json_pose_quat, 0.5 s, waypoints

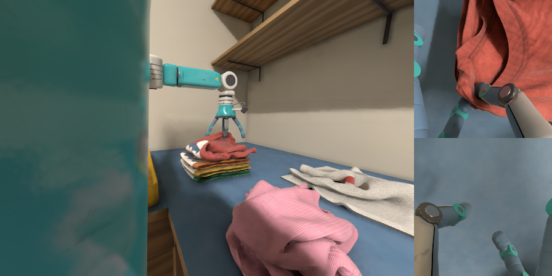R 489 -322 164, 0 -1 -100, -96 29 0, 34, tips 0 -24 123, 91 0 113, 0 24 123, -96 0 109. L 480 535 117, -1 -1 -100, -50 -86 1, 3, tips 0 -3 120, 75 0 122, 0 -19 121, -75 0 122. Base. Head 60 9. Camera 125 80 195, 50 85 -15, 86 -51 0
{"right": {"position": [0.489, -0.322, 0.164], "rotation": [0.001, 0.594, -0.804, 0.002], "gripper": 0.034, "thumb": [0.000, -0.024, 0.123], "index": [0.091, 0.000, 0.113], "middle": [0.000, 0.024, 0.123], "ring": [-0.096, 0.000, 0.109]}, "left": {"position": [0.480, 0.535, 0.117], "rotation": [0.004, 0.965, -0.261, -0.002], "gripper": 0.003, "thumb": [0.000, -0.003, 0.120], "index": [0.075, 0.000, 0.122], "middle": [0.000, -0.019, 0.121], "ring": [-0.075, 0.000, 0.122]}, "base": [0.000, 0.000, 0.000], "head": [1.039, 0.150]}

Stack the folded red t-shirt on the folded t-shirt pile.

{"right": {"rotation": [0.001, 0.599, -0.801, 0.002], "index": [0.095, 0.000, 0.109], "middle": [0.000, 0.023, 0.123], "ring": [-0.096, 0.000, 0.108]}, "left": {"position": [0.491, 0.542, 0.106], "rotation": [0.002, 0.984, -0.180, 0.000], "gripper": 0.000, "thumb": [0.000, -0.023, 0.102], "middle": [0.000, 0.015, 0.097]}, "head": [1.037, 0.151]}
